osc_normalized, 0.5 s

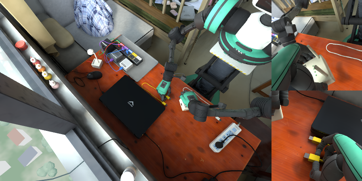R 510 -140 -4, -5 37 -93, 100 3 -4, 3, tips 18 33 106, 21 58 108, 6 43 69, -10 40 61, -21 40 55. L 497 -12 124, -10 9 -99, 61 79 1, 63, tips 15 -8 124, 20 -87 125, 3 -87 125, -13 -86 122, -28 -87 110. Base. Camera 878 -27 878, -26 -31 -91, -71 70 -3

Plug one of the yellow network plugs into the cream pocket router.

[0.003, 0.000, -0.008, 0.000, 0.000, 0.000, 1.00, 0.004, 0.010, -0.004, 0.002, -0.015, -0.005, 0.000, 0.000, -0.023, 0.001, 0.005, -0.018, -0.002, 0.007, -0.015, 0.000, 0.000, 0.000, 0.000, 0.000, 0.000, 0.00, 0.000, 0.000, 0.000, 0.000, 0.000, 0.000, 0.000, 0.000, 0.000, 0.000, 0.000, 0.000, 0.000, 0.000, 0.000, 0.000, 0.000, 0.000]
